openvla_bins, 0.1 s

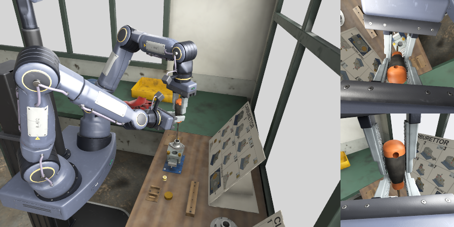R 32 11 935, 67 -4 74, 69 40 -61, 29. L 35 -19 919, -6 86 50, -69 -39 60, 33. Base. Camera 757, 5 -86 -50

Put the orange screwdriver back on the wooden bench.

128 128 128 128 128 128 0 128 128 128 128 127 129 124 128 128 128
